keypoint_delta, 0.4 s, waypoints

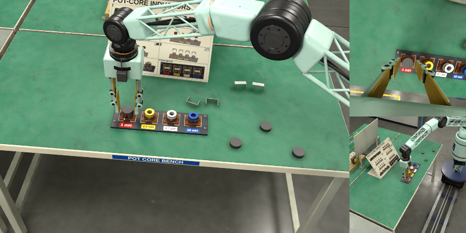R -125 1004 987, 0 100 0, 100 0 -6, 56. Base. Camera 1065, 3 73 68, 100 -5 0

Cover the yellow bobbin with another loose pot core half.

R526478493500499491500499507 B500500500
